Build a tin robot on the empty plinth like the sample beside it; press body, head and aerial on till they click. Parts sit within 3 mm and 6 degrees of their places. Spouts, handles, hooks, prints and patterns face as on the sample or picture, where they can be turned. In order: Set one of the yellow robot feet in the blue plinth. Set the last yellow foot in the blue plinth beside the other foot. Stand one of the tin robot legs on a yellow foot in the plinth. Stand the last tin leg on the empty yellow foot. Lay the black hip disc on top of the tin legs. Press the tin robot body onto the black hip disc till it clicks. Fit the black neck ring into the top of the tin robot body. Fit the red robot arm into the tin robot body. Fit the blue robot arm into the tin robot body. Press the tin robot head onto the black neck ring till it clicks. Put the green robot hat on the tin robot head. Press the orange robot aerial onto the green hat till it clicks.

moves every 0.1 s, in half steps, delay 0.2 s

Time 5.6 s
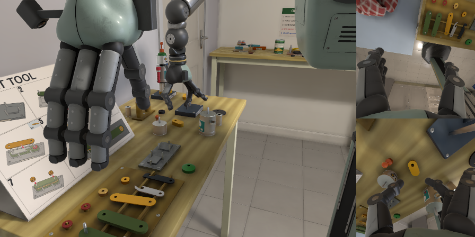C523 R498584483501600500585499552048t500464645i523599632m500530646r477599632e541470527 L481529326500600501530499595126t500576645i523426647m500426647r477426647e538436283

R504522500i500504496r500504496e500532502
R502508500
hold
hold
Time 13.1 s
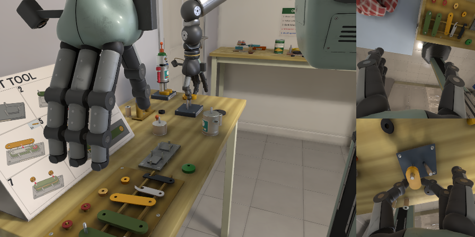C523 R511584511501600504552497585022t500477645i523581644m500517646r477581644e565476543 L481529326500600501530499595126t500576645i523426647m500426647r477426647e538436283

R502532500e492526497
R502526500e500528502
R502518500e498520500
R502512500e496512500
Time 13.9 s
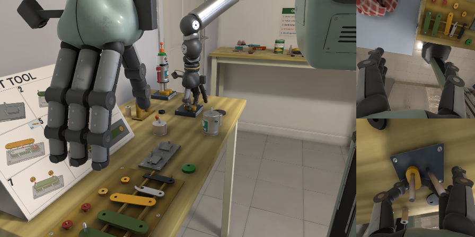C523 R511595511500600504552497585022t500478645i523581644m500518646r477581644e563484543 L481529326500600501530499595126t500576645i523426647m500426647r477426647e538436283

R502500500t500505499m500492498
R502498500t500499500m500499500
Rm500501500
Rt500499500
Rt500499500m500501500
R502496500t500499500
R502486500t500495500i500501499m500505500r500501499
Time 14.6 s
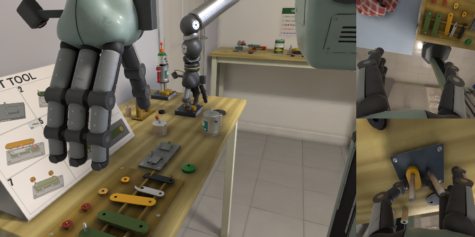C523 R511595511500600503552497585026t500476645i523581644m500519647r477581644e564484543 L481529326500600501530499595126t500576645i523426647m500426647r477426647e538436283

R502470500t500491500i500511493m500510500r500511493
R502444500t500488500i500513492m500513500r500513492
R502422502t500488500i500513491m500513500r500513491
R501410512500506500500t500487500i500512491m500512500r500512491
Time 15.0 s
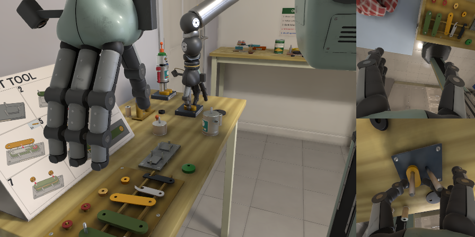C523 R511592511500600504552497585034t500472645i523583643m500524647r477583643e564482543 L481529326500600501530499595126t500576645i523426647m500426647r477426647e538436283

R498414524500516500500t500487500i500509493m500512500r500509493
R495448540500542500500t500489500i500507495m500511500r500507495
R494482554500564498500t500493500
R494502556498574498500t500497500i500501499r500501499e510502505
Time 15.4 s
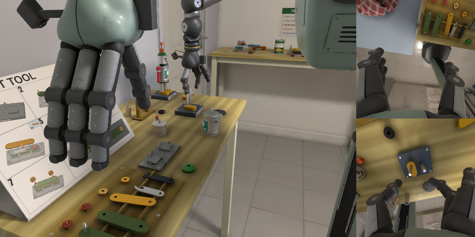C523 R511573514500600504557497582062t500459645i523599632m500538647r477599632e570475545 L481529326500600501530499595126t500576645i523426647m500426647r477426647e538436283

R494508552500576500500e506502502
R497508550502576500500i500502498r500502498
R499506548502576502500
R499506548500576502500
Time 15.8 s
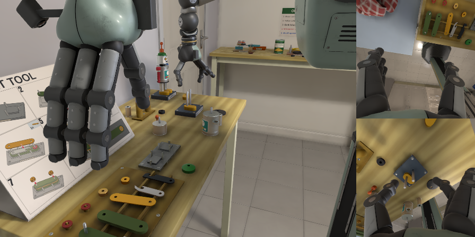C523 R509572525502600502591497542075t500453645i523601631m500545647r477601631e573475546 L481529326500600501530499595126t500576645i523426647m500426647r477426647e538435283

R497510548500576500500
R495510550502576500500i500503497r500503497
R495512548502574502500
R497512546502576502500
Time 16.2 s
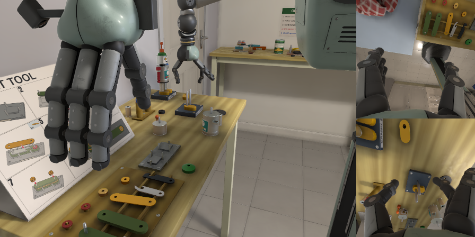C523 R508574536502600500599498485075t500453645i523601631m500546647r477601631e575478547 L481529326500600501530499595126t500576645i523426647m500426647r477426647e538436283

R499514546502576500500e492508497
R497516546502576500500e488504497
R497520544502574502500
R497524540502574502500
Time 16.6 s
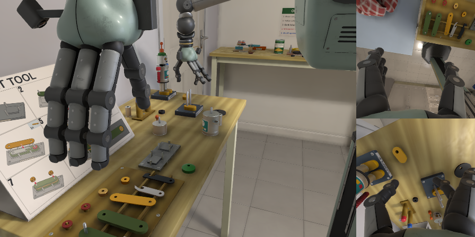C523 R507577547502600500574498433075t500453645i523601631m500546647r477601631e575481547 L481529326500600501530499595126t500576645i523426647m500426647r477426647e538436283

R497526538502574502500
R498528532502568500500
R500530526502560500500
R501534520502548500500
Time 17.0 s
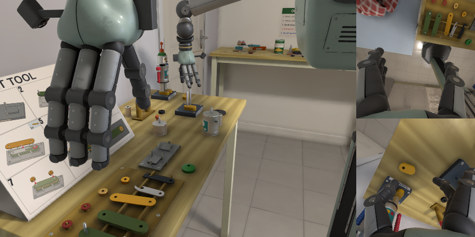C523 R506582556500600499526499404075t500453645i523601631m500546647r477601631e574484547 L481529326500600501530499595126t500576645i523426647m500426647r477426647e538436283

R501536514502534500500
R501528508500518502500
R502518502500506502500
hold
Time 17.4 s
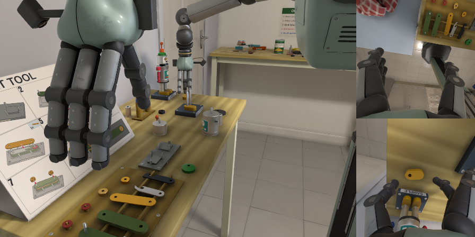C523 R506589561501600500492500400075t500453645i523601631m500546647r477601631e571489546 L481529326500600501530499595126t500576645i523426647m500426647r477426647e538436283

hold
hold
hold
hold
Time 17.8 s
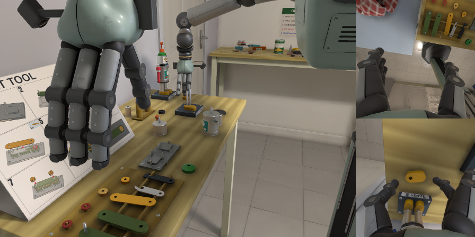C523 R506593562500600500486500401075t500453645i523601631m500546647r477601631e571490546 L481529326500600501530499595126t500576645i523426647m500426647r477426647e538436283

hold
hold
R500498498
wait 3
R500510498500502500500t500503500i500502498m500497500r500502498
R500522498t500504500m500495500
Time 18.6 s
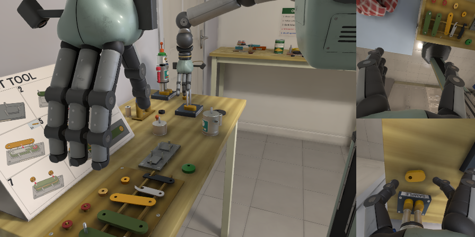C523 R505593562500600500486500401075t500453645i523601631m500546647r477601631e571490545 L481529326500600501530499595126t500576645i523426647m500426647r477426647e538436283

R500526498
R502522498t500504500m500495500
R502514498t500504500m500495500
R502508500t500504500m500495500
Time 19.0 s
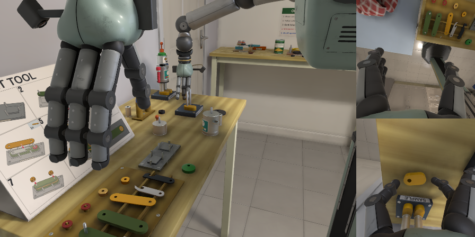C523 R505597561500600500485500401068t500456645i523600632m500541647r477600632e569492545 L481529326500600501530499595126t500576645i523426647m500426647r477426647e538436283

Rt500505500m500495500
R502500498t500505500m500495500
Rt500505500m500495500
Rt500505500m500495500
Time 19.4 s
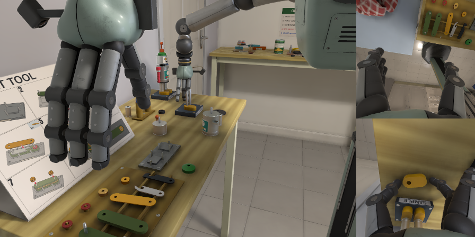C523 R505599561500600500486500401060t500459645i523600632m500537647r477600632e569493544 L481529326500600501530499595126t500576645i523426647m500426647r477426647e538436283

Rt500505500m500495500
Rt500505500m500495500
Rt500505500m500494500
Rt500503499m500495499
R502496500t500506498i500500499m500489497r500500499
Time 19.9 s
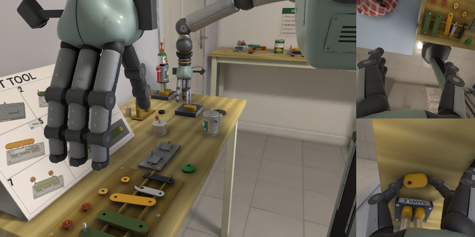C523 R505599561500600500486500401049t500466645i523600632m500533647r477600632e569493544 L481529326500600501530499595126t500576645i523426647m500426647r477426647e538436283

R502492500t500510497i500497503m500482495r500497503
R502482500t500511498i500494505r500494505
R502470496500496500500t500512498i500494505m500483496r500494505
R503450488500480500500i500494504r500494504
R504432476500462500500i500495503r500495503e514462507
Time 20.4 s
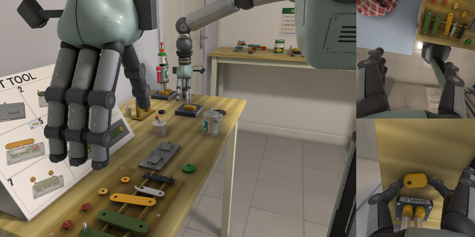C523 R505598562500600500486500401047t500466645i523597635m500531646r477596635e569493545 L481529326500600501530499595126t500576645i523426647m500426647r477426647e538436283

R509428459500444500500i500496502r500496502e517456509
R512434441500432500500i500494504r500494504
R515446427500426500500i500493504r500493504
R514458419498426500500e512476503
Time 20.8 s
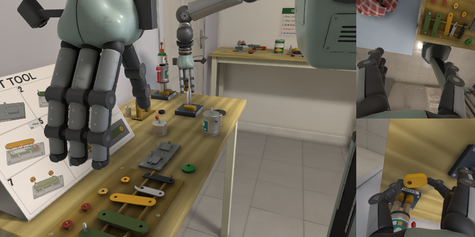C523 R506585556500600500512500401046t500467645i523589639m500531646r477589639e574485547 L481529326500600501530499595126t500576645i523426647m500426647r477426647e538435283

R516468415498426500500e504470500
R518474415498428500500i500497501r500497501e498476498
R516478421498434500500e492482495
R515482429498442500500i500497501r500497501e490488495
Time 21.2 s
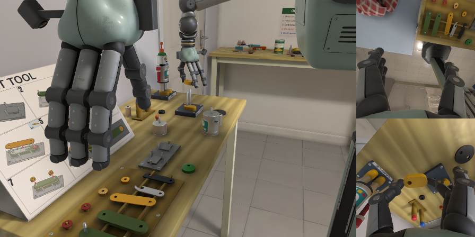C523 R509575539500600500564501423046t500467645i523583643m500531646r477583643e578479548 L481529326500600501530499595126t500576645i523426647m500426647r477426647e538435283

R512488441500460500500i500497501r500497501e486496495
R509496453500476500500
R508504468498488500500
R505508484
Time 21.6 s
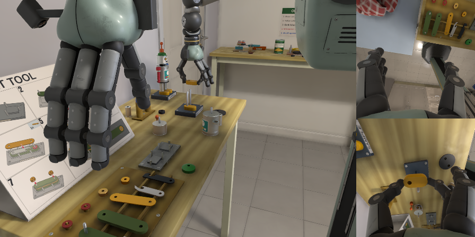C523 R511572524500600501590501456046t500467645i523579644m500531646r477579644e577476547 L481529326500600501530499595126t500576645i523426647m500426647r477426647e538436283

hold
hold
hold
hold
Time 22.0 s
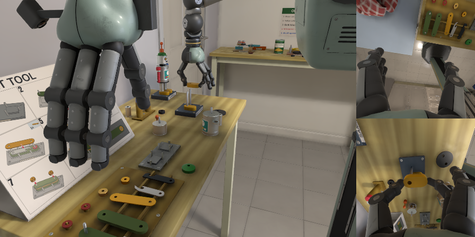C523 R512573519500600500592500462046t500467645i523578645m500531646r477578645e576477547 L481529326500600501530499595126t500576645i523426647m500426647r477426647e538436283

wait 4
R502500498
R502504498
R502506498
R502506500502502502500
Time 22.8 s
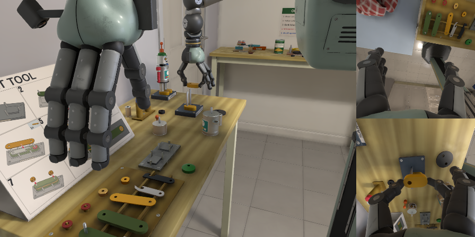C523 R512573519500600500592500461046t500467645i523578645m500531646r477578645e576477547 L481529326500600501530499595126t500576645i523426647m500426647r477426647e538436283

R502506500
R502508498500500502500
R502508498
R502508500
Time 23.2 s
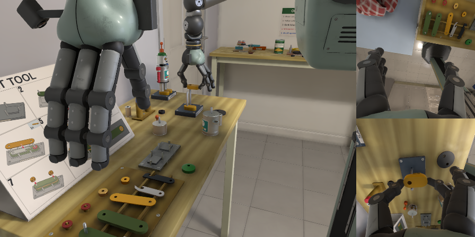C523 R512575519499600501592501460046t500467645i523578645m500531646r477578645e576478547 L481529326500600501530499595126t500576645i523426647m500426647r477426647e538436283

R502506500
hold
R502500500
hold
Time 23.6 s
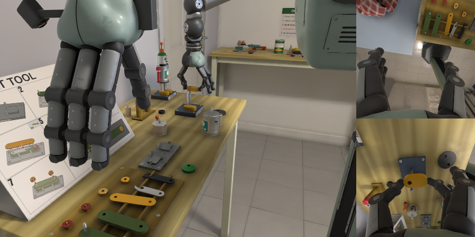C523 R512577519499600500592501461046t500467645i523578645m500531646r477578645e576478547 L481529326500600501530499595126t500576645i523426647m500426647r477426647e538436283

hold
R502510500
R502522500
R502530500
R502534500
R502538498
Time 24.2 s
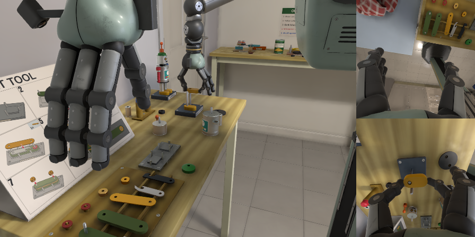C523 R512580519499600500592501461046t500467645i523578645m500531646r477578645e575480547 L481529326500600501530499595126t500576645i523426647m500426647r477426647e538436283

R502538498
R502534500
R502532500
R502526500
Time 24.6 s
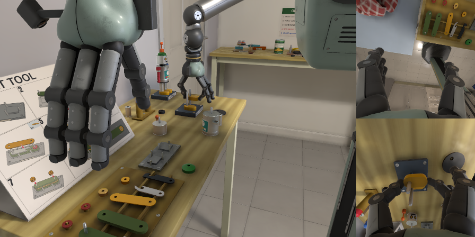C523 R512588519499600500592501461046t500467645i523578645m500531646r477578645e573483546 L481529326500600501530499595126t500576645i523426647m500426647r477426647e538436283

R502520500
R502512500
R502506500
hold
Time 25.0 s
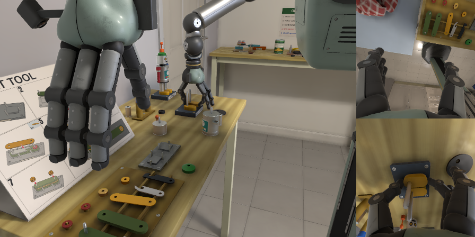C523 R512594519499600500592501461046t500467645i523578645m500531646r477578645e572486546 L481529326500600501530499595126t500576645i523426647m500426647r477426647e538436283

hold
Rt500506499m500491499
R502498500t500501500m500500501
Rt500499500m500501500
hold
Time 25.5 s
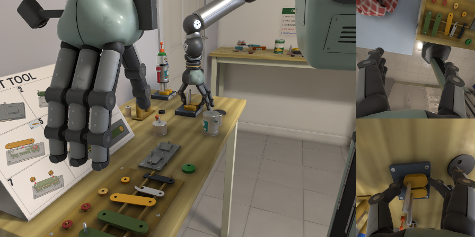C523 R512595519499600500592501461047t500467645i523578645m500531646r477578645e571486546 L481529326500600501530499595126t500576645i523426647m500426647r477426647e538436283

Rt500499500m500501500
R502496498t500499500m500501500
R502486498t500495500i500502499m500505500r500502499e494488500
R502474500t500492500i500512494m500507500r500512494
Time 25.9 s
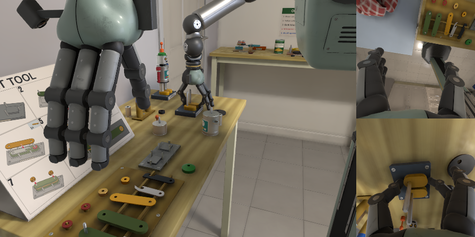C523 R512595519499600500592501461050t500465645i523578645m500533647r477578645e571486546 L481529326500600501530499595126t500576645i523426647m500426647r477426647e538436283

R500452500t500494500i500517491r500517491
R502432498
R502414498i500512491r500512491
R507412490
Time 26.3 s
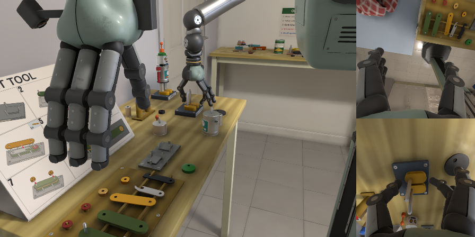C523 R512589519498600500592502461061t500460645i523588640m500539647r477588640e573483546 L481529326500600501530499595126t500576645i523426647m500426647r477426647e538436283

R525440462500504498500
R545478433500508498500i500503497r500503497
R552502421500510498500i500504497r500504497e486498495
R552514417500512498500e480502497
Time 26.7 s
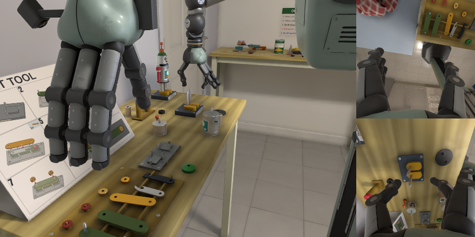C523 R514573515499600500591501460064t500459645i523596635m500540647r477596635e577477547 L481529326500600501530499595126t500576645i523426647m500426647r477426647e538436283

R552520417500512500500e474508494
R552524421498510500500i500504496r500504496e469514490
R545526433498508498500i500504496r500504496e461512487
R538528442498508498500
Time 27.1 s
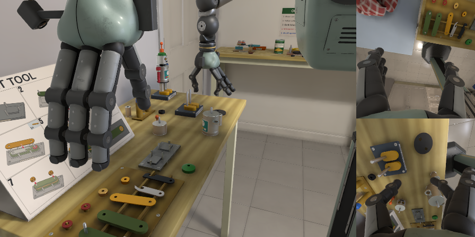C523 R524574500499600501588501453064t500459645i523598633m500540647r477598633e573478546 L481530326500600501530499595126t500576645i523426647m500426647r477426647e538436283

R529530458
R520530473500504500500
R511524487
R504516494
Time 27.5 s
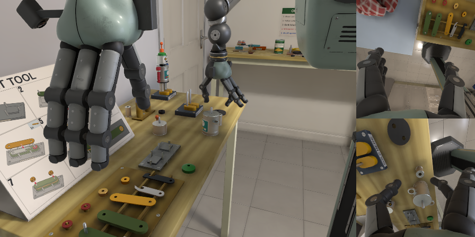C523 R533582485500600500585500447064t500459645i523598633m500540647r477598633e565482544 L481529326500600501530499595126t500576645i523426647m500426647r477426647e538435283

R502508500
hold
hold
hold
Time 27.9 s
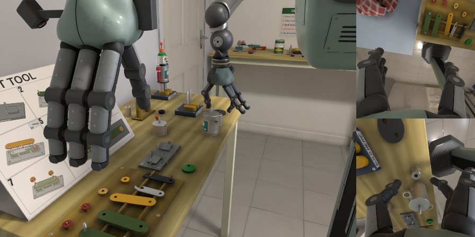C523 R534586483500600500584500446064t500459645i523598633m500540647r477598633e563484543 L481529326500600501530499595126t500576645i523426647m500426647r477426647e538435283

hold
R506514500t500503500m500497500
R510528503t500505500m500495500
R510534503
R504532500t500505500m500495500
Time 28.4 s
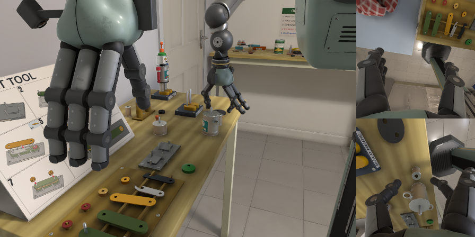C523 R534587483500600500584500446063t500459645i523598633m500540647r477598633e563485543 L481529326500600501530499595126t500576645i523426647m500426647r477426647e538435283

R502522500t500505500m500495500
R502512500t500505500m500495500
Rt500505500m500495500
Rt500505500m500495500
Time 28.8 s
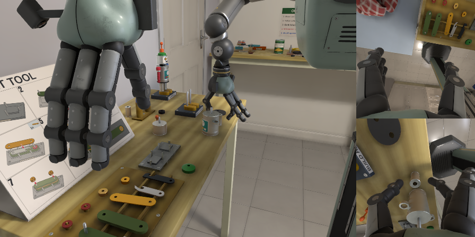C523 R535593483500600500584500446052t500464645i523598633m500534647r477598633e563489542 L481529326500600501530499595126t500576645i523426647m500426647r477426647e538435283

Rt500505500m500495500
Rt500505500m500495500
Rt500505500m500495500
Rt500505500m500495500
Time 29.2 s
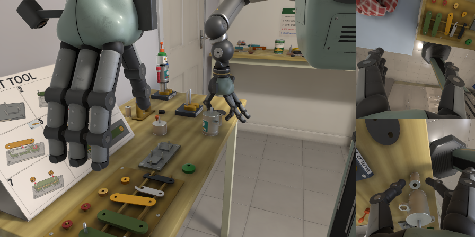C523 R535594483500600500584500446043t500469645i523598633m500529647r477598633e563490542 L481529326500600501530499595126t500576645i523426647m500426647r477426647e538435283

Rt500505500m500495500
Rt500505500m500495500
Rt500505500m500495500
Rt500505500m500495500
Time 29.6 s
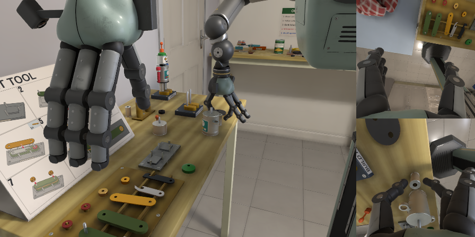C523 R535594483500600500584500446031t500474645i523598633m500523647r477598633e563490542 L481529326500600501530499595126t500576645i523426647m500426647r477426647e538435283

Rt500505500m500495500
Rt500505500m500495500
R502500500t500502499m500496499
Rt500505498i500502498m500490496r500502498
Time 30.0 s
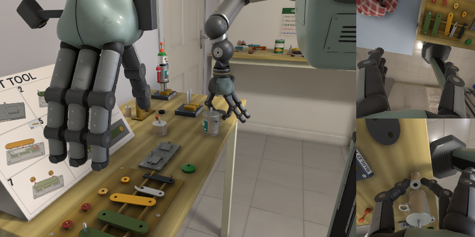C523 R535594483500600500584500446022t500479645i523598633m500518647r477598633e563490542 L481529326500600501530499595126t500576645i523426647m500426647r477426647e538435283

R502496500t500509496i500499501m500484493r500499501
R502492500t500511496i500496503m500484493r500496503
R500482502t500511496i500495504m500484494r500495504
R495470508i500494504r500494504
R484456525i500494504r500494504
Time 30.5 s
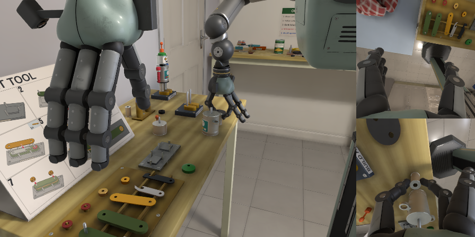C523 R535594483500600500584500446018t500480645i523597634m500516646r477597634e563489542 L481529326500600501530499595126t500576645i523426647m500426647r477426647e538435283

R469448546
R455446565i500495503r500495503e537460515
R448448579i500495503r500495503
R446450582
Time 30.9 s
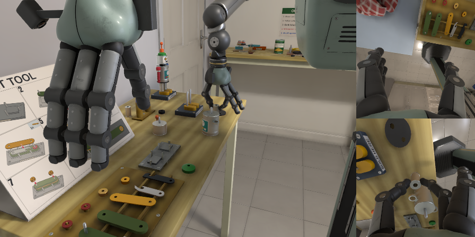C523 R531585488500600500584500446018t500481645i523590639m500516646r477590639e568484545 L481529326500600501530499595126t500576645i523426647m500426647r477426647e538435283

R446452580i500496502r500496502
R449456573500500500500e508470501
R456462563i500497502r500497502e494464494
R462470554i500497501r500497501e490474493
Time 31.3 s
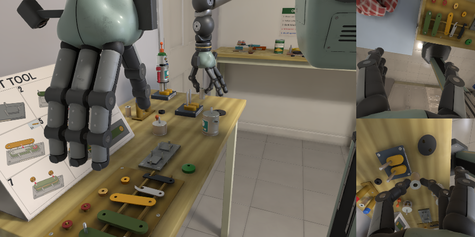C523 R519574506500600500584500446018t500481645i523585642m500516646r477585642e575478547 L481529326500600501530499595126t500576645i523426647m500426647r477426647e538435283

R471482542
R482496529
R493504516i500497501r500497501
R500504506
